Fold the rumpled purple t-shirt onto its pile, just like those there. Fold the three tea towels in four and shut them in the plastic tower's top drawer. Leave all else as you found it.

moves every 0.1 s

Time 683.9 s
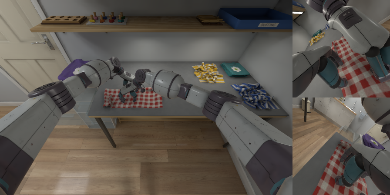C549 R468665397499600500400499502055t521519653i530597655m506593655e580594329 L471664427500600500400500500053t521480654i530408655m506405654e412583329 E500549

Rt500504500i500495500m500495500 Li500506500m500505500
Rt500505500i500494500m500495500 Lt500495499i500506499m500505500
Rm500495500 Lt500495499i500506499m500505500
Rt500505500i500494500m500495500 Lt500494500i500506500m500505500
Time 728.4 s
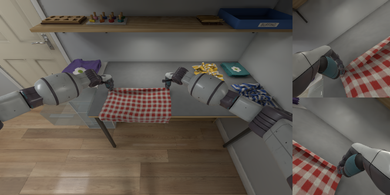C549 R545658429499599510491490599000t521549654i530560654m511562655e621594309 L429657423502599510492510401000t525443651i530425653m506436654e364577299 E500549

hold
R500502501 L499501501
R500501501 L499501501
hold
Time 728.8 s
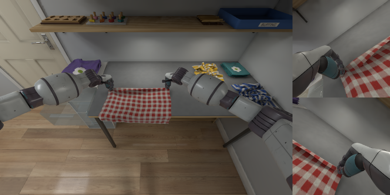C549 R545659429499599510491490599000t521549654i530560654m511562655e621594308 L429658423502599510492510401000t525443651i530425653m506436654e364577299 E500549

hold
hold
hold
hold
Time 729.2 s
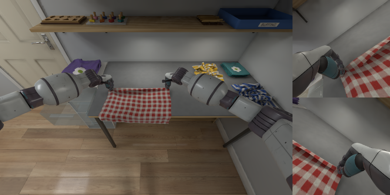C549 R545659429499599510491490599000t521549654i530560654m511562655e621594308 L429658423502599510492510401000t525443651i530425653m506436654e364577299 E500549

hold
hold
hold
R500501502
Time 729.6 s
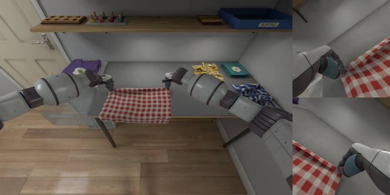C549 R545659429499599510491490599000t521549654i530560654m511562655e621594308 L429658423502599510492510401000t525443651i530425653m506436654e364577299 E500549

R500501508 L500500502
R500500514 L500500504
R500499517 L500500505
R500500517 L500500505
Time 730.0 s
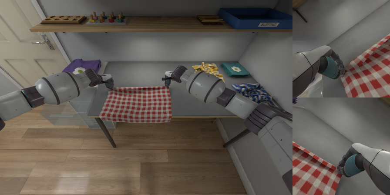C549 R545659435499600510491490599000t521549654i530560654m511562655e618594311 L429658425502599510492510401000t525443651i530425653m506436654e365577299 E500549

R500500517 L500500505
R501499516 L500500504
R500500510 L500500502
L500500501
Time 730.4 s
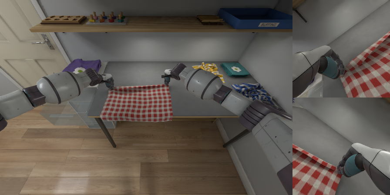C549 R545659440499600510491490599000t521549654i530560654m511562655e614593314 L429658426502599510492510401000t525443651i530425653m506436654e366577300 E500549

hold
hold
hold
hold
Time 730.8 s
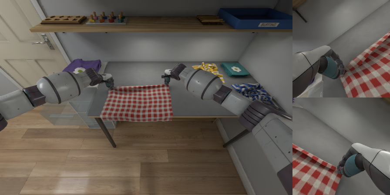C549 R545659440499599510491490599000t521549654i530560654m511562655e614593314 L429658426502599510492510401000t525443651i530425653m506436654e366577301 E500549

R500499500e502496501 L500500500
L500499499
R501499500
hold
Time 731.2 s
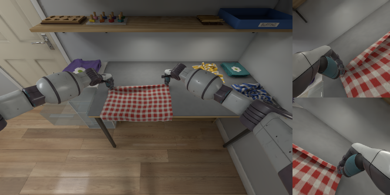C549 R545659440499599510491490599000t521549654i530560654m511562655e614592315 L429658426502599510492510401000t525443651i530425653m506436654e366577300 E500549

hold
hold
hold
hold
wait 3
